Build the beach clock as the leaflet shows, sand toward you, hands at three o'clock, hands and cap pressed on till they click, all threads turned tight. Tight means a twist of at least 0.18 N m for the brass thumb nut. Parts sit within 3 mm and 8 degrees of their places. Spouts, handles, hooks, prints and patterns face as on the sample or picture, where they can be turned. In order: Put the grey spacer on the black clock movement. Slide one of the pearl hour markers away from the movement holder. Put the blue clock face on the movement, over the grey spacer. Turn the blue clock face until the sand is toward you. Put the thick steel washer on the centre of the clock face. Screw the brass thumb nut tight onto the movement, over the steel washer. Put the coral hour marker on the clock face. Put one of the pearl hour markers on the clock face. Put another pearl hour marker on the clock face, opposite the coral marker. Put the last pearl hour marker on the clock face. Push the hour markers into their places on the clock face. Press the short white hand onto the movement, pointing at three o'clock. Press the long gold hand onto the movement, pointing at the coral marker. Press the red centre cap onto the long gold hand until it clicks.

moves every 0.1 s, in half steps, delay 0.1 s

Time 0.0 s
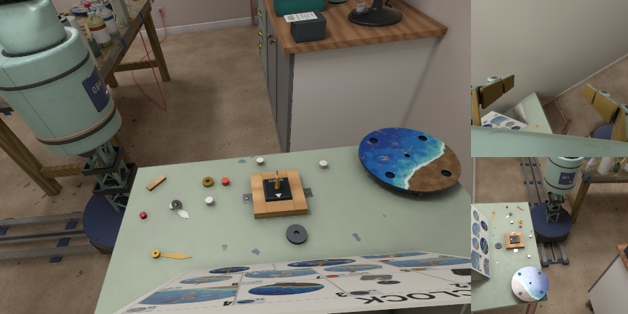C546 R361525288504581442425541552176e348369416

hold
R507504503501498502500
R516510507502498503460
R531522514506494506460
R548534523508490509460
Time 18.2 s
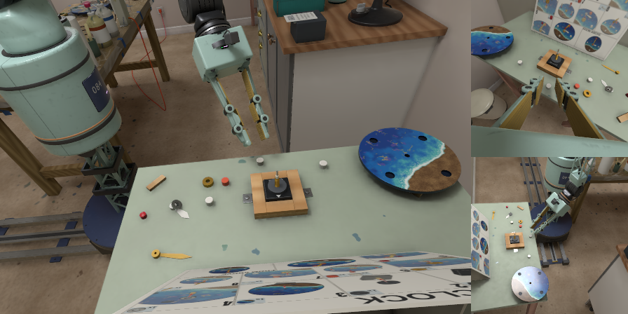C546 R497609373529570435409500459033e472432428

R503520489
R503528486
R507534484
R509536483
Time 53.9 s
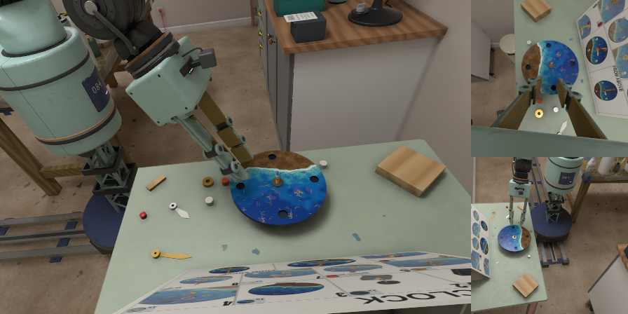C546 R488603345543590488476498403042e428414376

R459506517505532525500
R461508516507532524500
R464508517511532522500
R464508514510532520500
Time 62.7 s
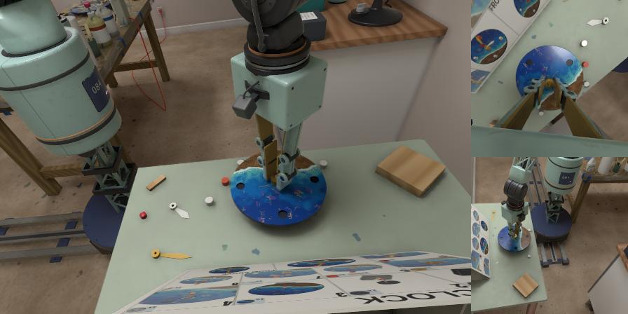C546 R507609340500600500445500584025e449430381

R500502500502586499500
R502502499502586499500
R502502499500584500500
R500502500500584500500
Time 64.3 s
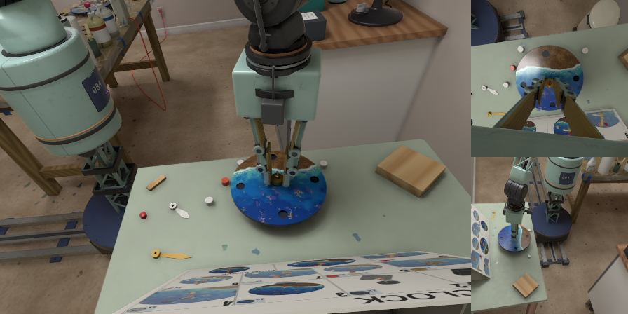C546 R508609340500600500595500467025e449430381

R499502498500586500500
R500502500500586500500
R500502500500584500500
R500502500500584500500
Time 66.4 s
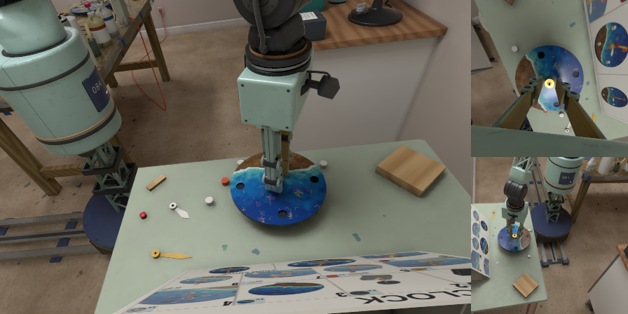C546 R508609340500600500462500408036e449430381

R500500500500426500500
R500500500500416500500
R500500500500416500500
R500500500500416500500
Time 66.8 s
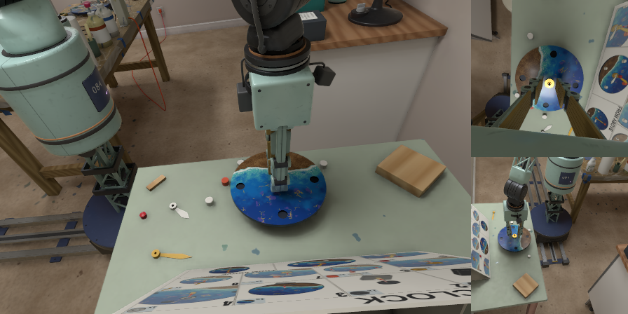C546 R508609340501600500510500400036e449430381

R500500500500416500500
R500498500500416500500
R500500500500416500500
R500502500500416500500
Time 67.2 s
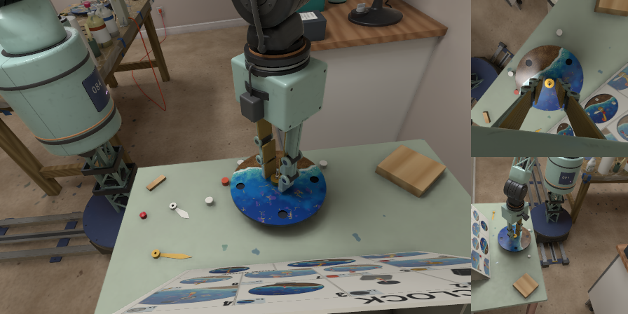C546 R508609340500600500565500424036e449430381

R500500500500416500500
R500500500500414500500
R500500500499414498500
R500500500499416498500
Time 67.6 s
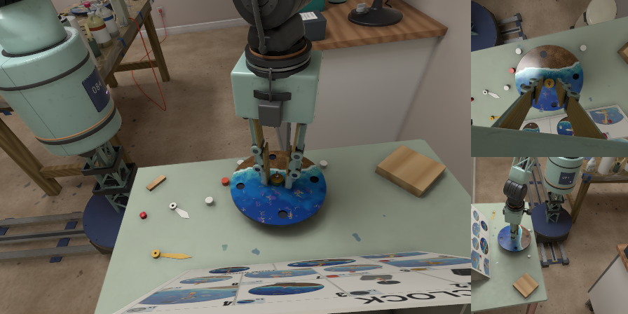C546 R508609340500600501595500468036e449430381

R500500500498416501500
R500500500498416501500
R500500500500416500500
R500500500500416500500
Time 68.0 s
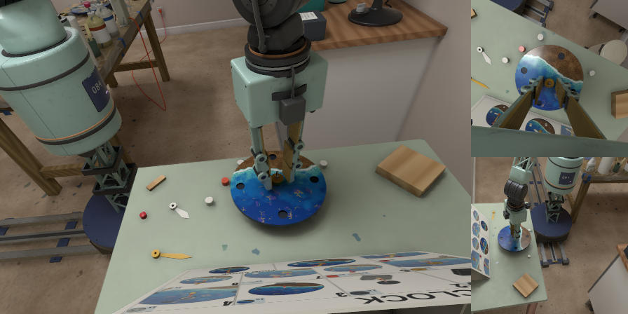C546 R508609340500600500593500537036e449430381

R500500500500416500500
R500500500500416500500
R499500498500416500500
R500500500500416500500
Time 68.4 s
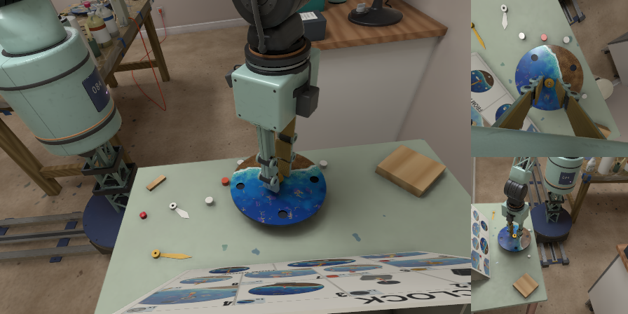C546 R508609340500600500555500583036e449430381

R501500502500416500500
R500500500500416500500
R500500500500414500500
R500500500499416498500
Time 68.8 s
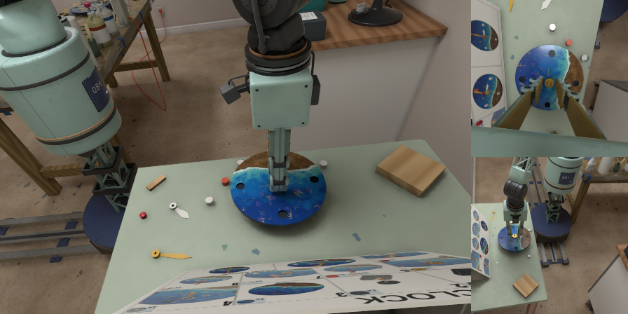C546 R508609340500600501497499600036e449430381

R500500500499416498500
R500500500498416501500
R500500500498416501500
R500500500500416500500
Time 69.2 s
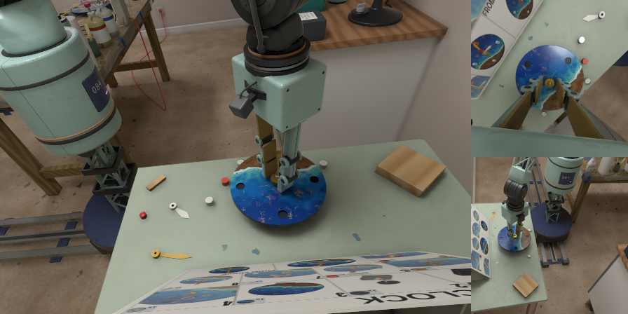C546 R507609340501600500446500584036e449430381

R499500498500416500500
R500500500500416500500
R501500502500414500500
R500500500500416500500
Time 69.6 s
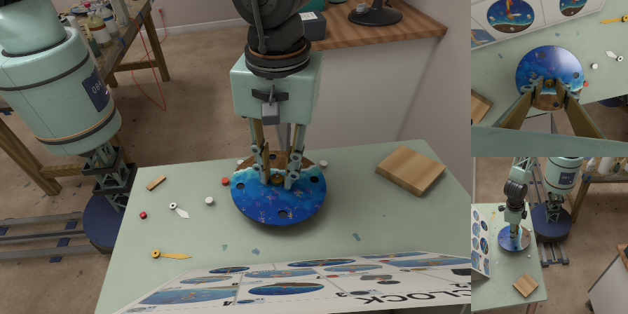C546 R508609340500600500405500530036e449430381

R500500500500420500500
R500500500500436500500
R500500500500454500500
R502500499500476500500
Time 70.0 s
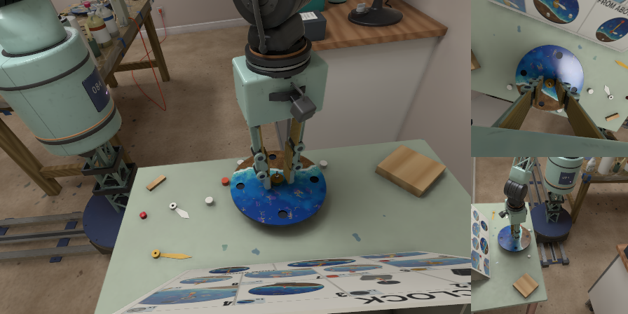C546 R508609340500600500403500475036e449430381

hold
hold
R500500500500502500464
hold
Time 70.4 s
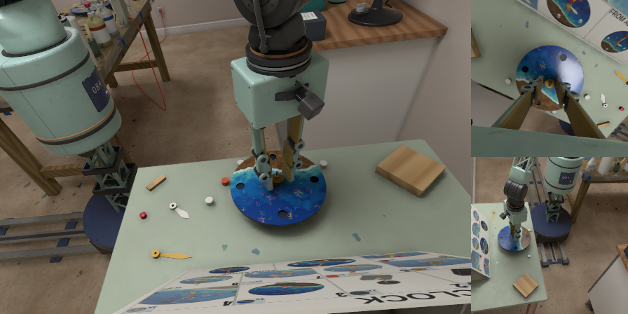C546 R508609340500600500407500464036e449430381

hold
hold
hold
hold
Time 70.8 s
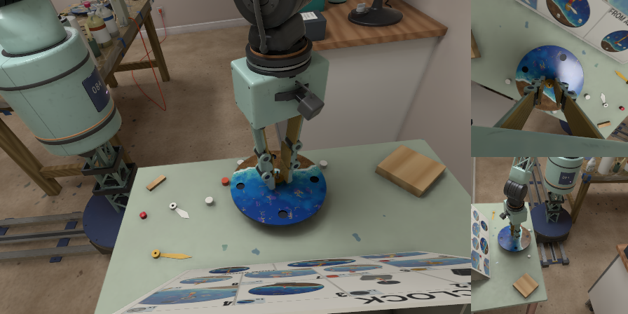C546 R508609340500600500406500465025e450430381

R500500500500506500500
R498500501500522500500
R498500501500540500500
R500500500500562500500
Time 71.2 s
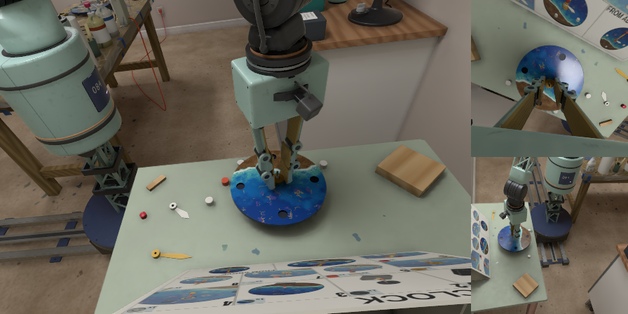C546 R508609340500600500404500471025e449430381

R500500500500578500500
R500500500500584500500
R500500500500584500500
R500500500500584500500
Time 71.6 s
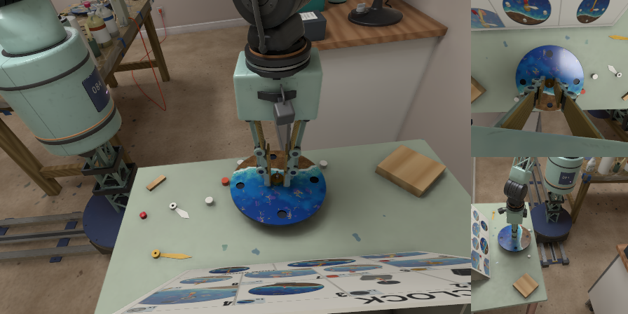C546 R507609340500600500403500523025e449430381

R500500500500584500500
R500500500500584500500
R502500499500584500500
R502500499500586500500
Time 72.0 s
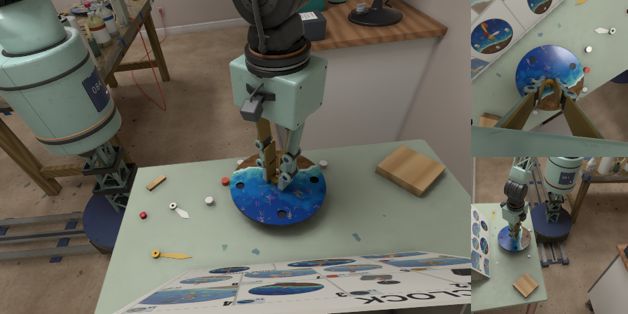C546 R507609340500600500433500574025e449430381

R502500499500586500500
R500500500500584500500
R500500500500584500500
R500500500500584500500
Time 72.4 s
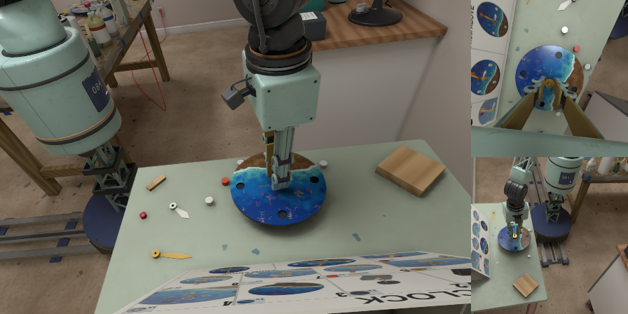C546 R507609340500600500489500599025e450430381

R502500499500584500500
R502500499500584500500
R502500499500584500500
R500500500499586498500
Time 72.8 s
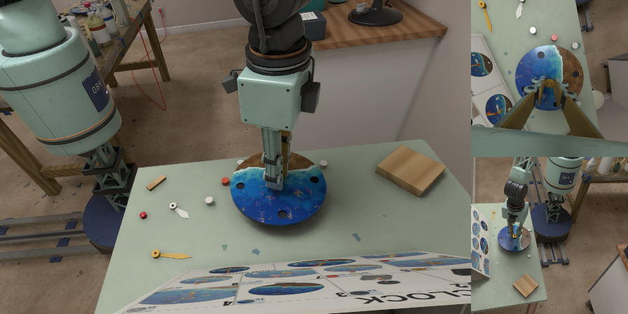C546 R507609340500600500548500588025e450430381

R500500500499586498500
R502500499502584499500
R502500499502584499500
R499500498500584500500
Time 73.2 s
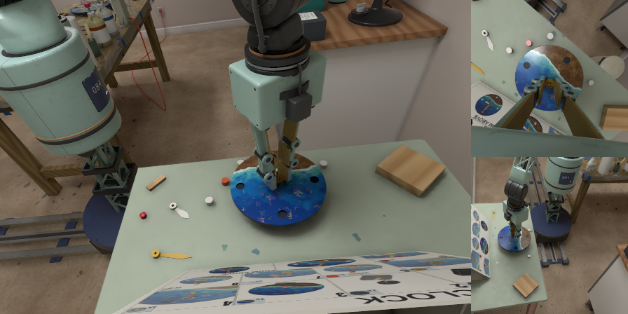C546 R508609340500600500590500544025e449430381

R500500500499584498500
R500500500500584500500
R502500499502586499500
R502500499500586500500
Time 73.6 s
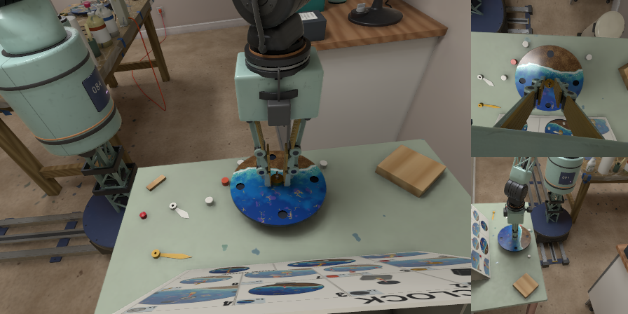C546 R508609340500600500599500484025e450430381

R499500498500584500500
R500500500499584498500
R499500498501584497500
R500500500500584500500
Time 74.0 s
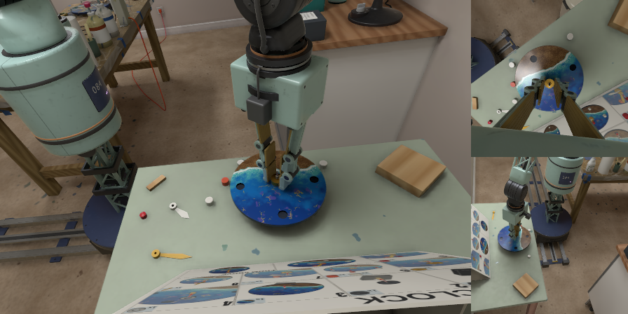C546 R508609340500600500571500430025e450430381

R500500500500584500500
R500500500500584500500
R500500500500584500500
R500500500500586500500
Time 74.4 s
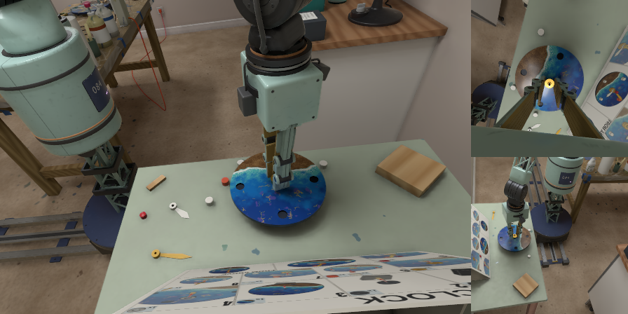C546 R508609340500600500518500402025e450430381

R500500500500576500500
R500500500499558498500
R500500500500536500500
R500500500500516500500
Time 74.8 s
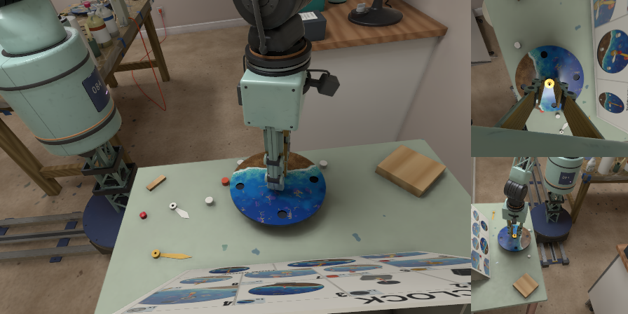C546 R508609340500600500465500406025e450430381

hold
R500500500
R500500500500500500511
hold
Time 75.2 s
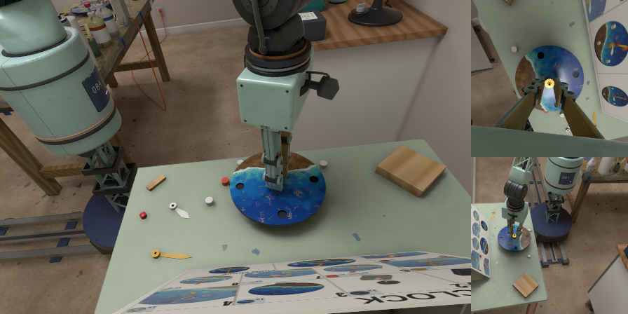C546 R508609340500600500458500409025e450431381

hold
hold
hold
R500500500500488500500
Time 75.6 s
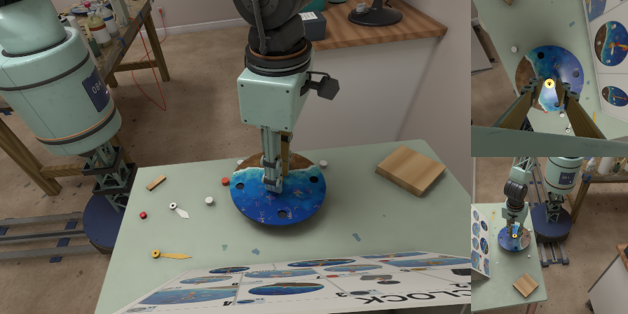C546 R508609340500600500458500409036e450431381

R500500500500470500500
R500500500500448500500
R500500500499430498500
R500500500499420498500
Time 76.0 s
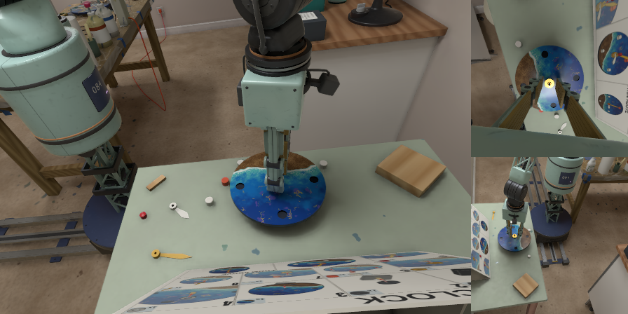C546 R508609340500600500477500403036e450431381

R500500500500416500500
R500500500500414500500
R500500500500416500500
R500500500500416500500
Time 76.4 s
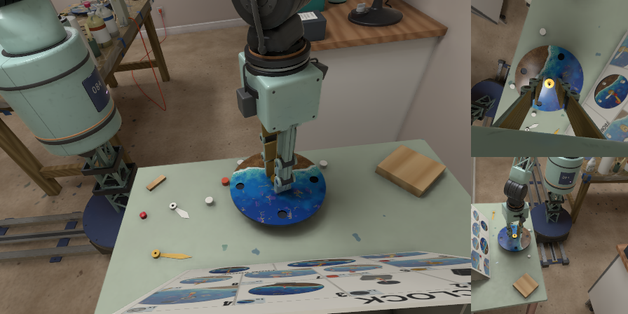C546 R508610340501600500536500407036e449430381

R500500500500416500500
R500502500500416500500
R500500500500416500500
R500500500498416501500
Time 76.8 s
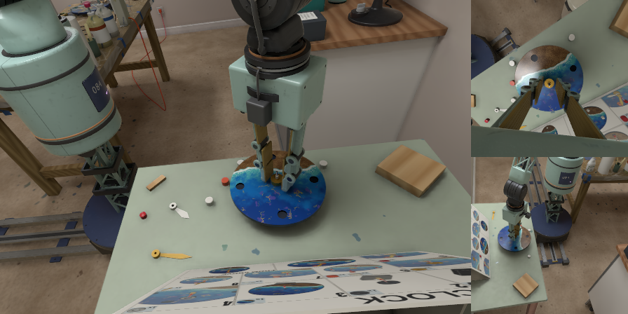C546 R508609340501600500583500445036e449430381

R500500500498414501500
R500498500500414500500
R500500500500416500500
R500500500500416500500
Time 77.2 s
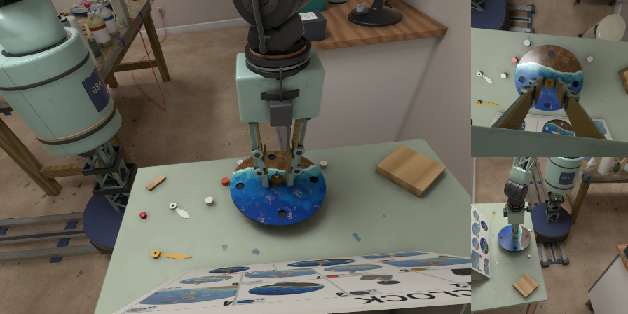C546 R508609340500600500600500504036e450430381

R501500502500416500500
R500500500500416500500
R500500500500416500500
R500500500500416500500
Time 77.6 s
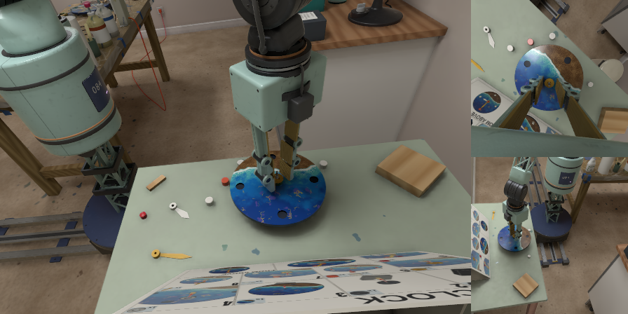C546 R508609340500600500580500561036e450430381

R500500500500416500500
R500500500500416500500
R500500500500416500500
R499500498500414500500
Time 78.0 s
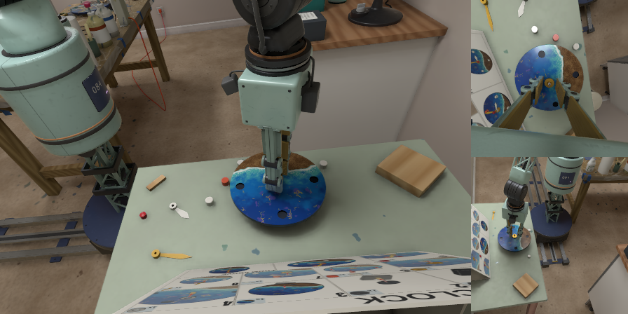C546 R508609340500600500538500593036e450430381

R500500500499414498500
R500500500499416498500
R500500500500416500500
R500500500500416500500
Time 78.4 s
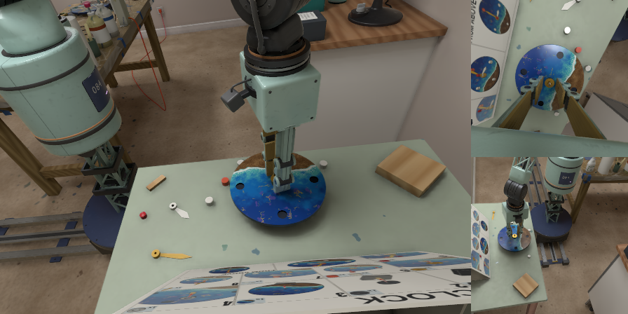C546 R508609340501600500469500595036e449430381

R500500500500416500500
R500500500498416501500
R502500499498416501500
R500500500500416500500
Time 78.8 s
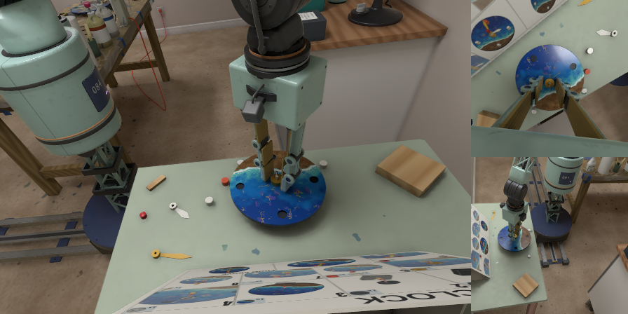C546 R507609340500600500420500560036e449430381

R500500500500416500500
R500500500500416500500
R500500500500418500500
R500500500500432500500
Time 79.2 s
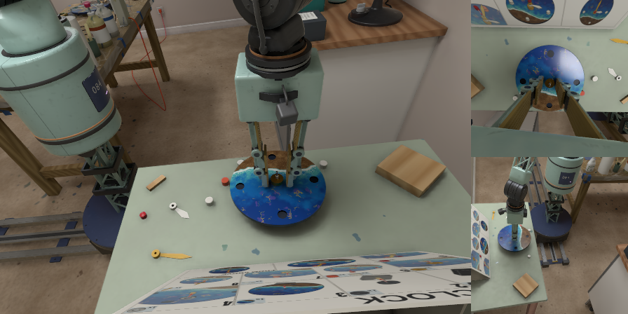C546 R508609340500600500400500503036e450431381

R500500500500450500500
R500500500500472500500
hold
hold
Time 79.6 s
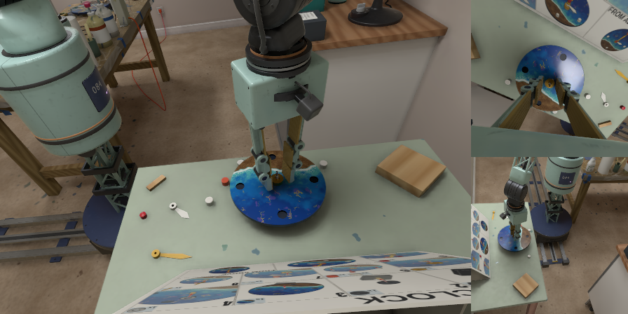C546 R508609340500600500406500465036e450431381

R500500500500502500464
hold
hold
hold
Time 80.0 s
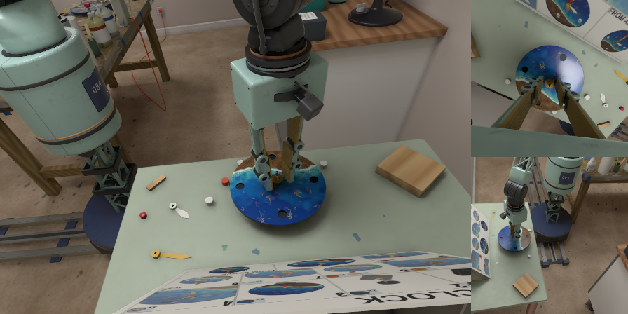C546 R507609340500600500406500465033e450430381

hold
hold
R500500500500502500500
R500500500500518500500
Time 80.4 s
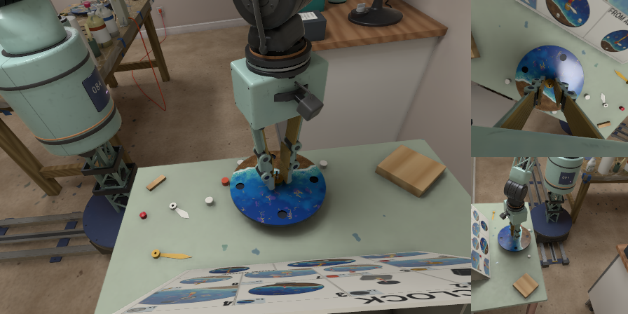C546 R507609340500600500406500465025e450431381

R500500500500538500500
R500500500500560500500
R500500500500574500500
R501500502500582500500
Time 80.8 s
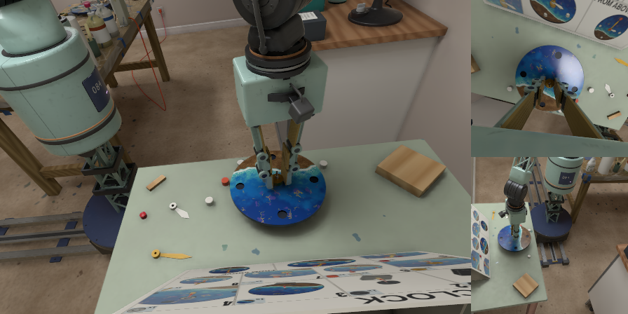C546 R507609340500600500401500490025e450431381

R501500502500584500500
R500500500500584500500
R500500500500584500500
R500500500500584500500
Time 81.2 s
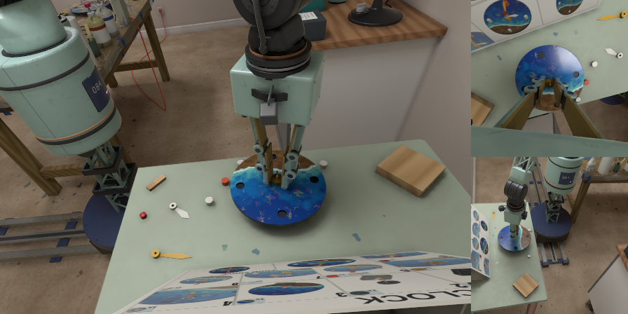C546 R507609340500600500412500548025e450431381

R500500500500586500500
R502500499500586500500
R502500499500584500500
R502500499500584500500
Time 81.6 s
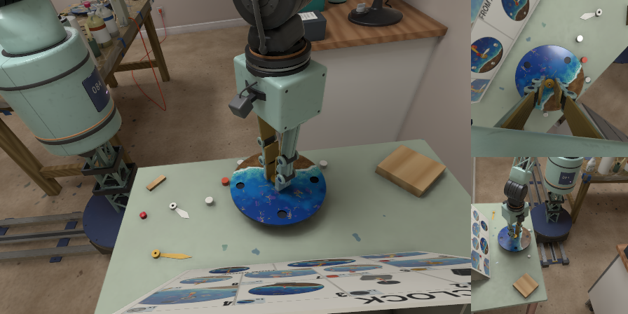C546 R507610340500600500457500590025e450431381

R500500500499584498500
R500500500499584498500
R500500500500584500500
R502500499502586499500
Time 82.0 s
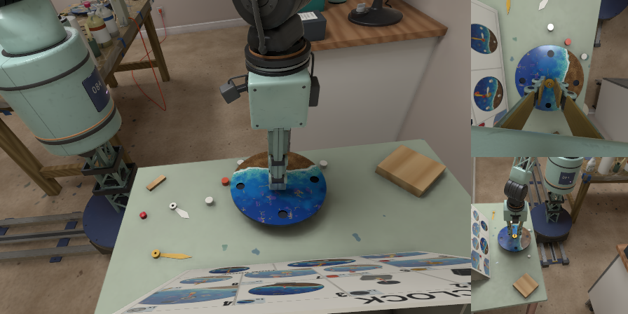C546 R507610340500600500516500599025e450430381

R500500500500586500500
R500500500500584500500
R500500500500584500500
R500500500500584500500
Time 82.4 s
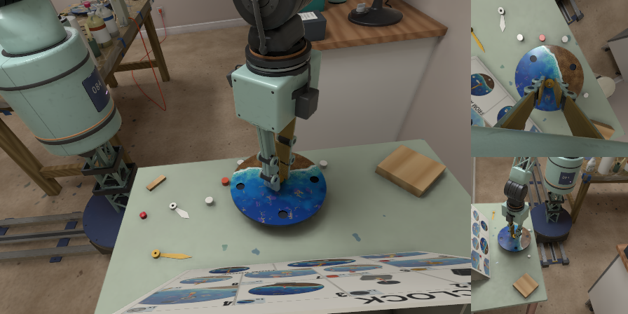C546 R507610340500600500570500571025e450431381

R500500500500584500500
R500500500500584500500
R499500498500584500500
R500500500500586500500
